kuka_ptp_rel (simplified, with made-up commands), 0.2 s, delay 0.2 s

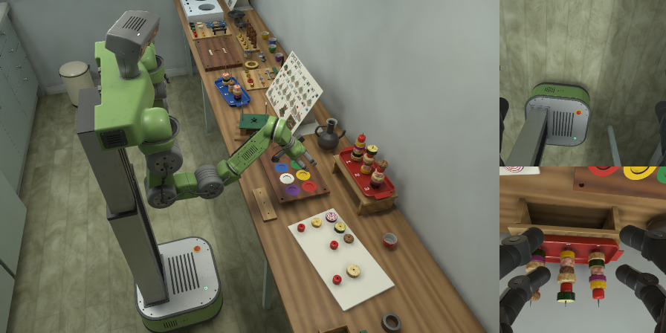R joints -3 -12 83 62 45 -121 -53, 607 -158 1121, 57 9 -82, -16 99 0, 59, tips 19 -38 147, 18 37 147, -18 37 146, -18 -37 146. L joints 89 30 69 1 137 123 -126, 95 749 1009, 0 0 -100, 100 10 0, 126, tips 18 74 147, 18 -74 147, -18 -74 147, -18 74 147. Torso joints 747. Base. Camera 105 -1106 2141, 20 68 -71, 96 -28 0

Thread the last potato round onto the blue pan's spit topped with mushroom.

R: GRIP(59.4)
L: PTP_REL {A1 0.02, A2 0.08, A3 -0.11, A4 0.00, A5 0.03, A6 -0.03, A7 0.00}
SET_base({forward 0.0, left -36.6, turn_left -0.01})
